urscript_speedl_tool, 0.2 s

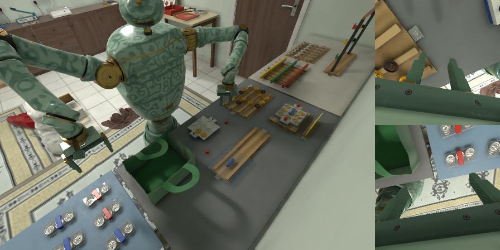R -367 525 343, 0 100 0, -73 0 -68, 110. L 190 688 813, -1 100 -1, -100 -1 3, 40. Base. Camera 741, -4 73 68, 100 6 0

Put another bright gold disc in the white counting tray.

speedl(in_tool([0.000, 0.000, 0.000, 0.00, 0.00, 0.00]), a=5) # right
rq_move(0) # right
speedl(in_tool([-0.197, -0.122, 0.001, 0.00, 0.00, 0.00]), a=5) # left
rq_move(162) # left
set_base([0.000, 0.000, 0.00])
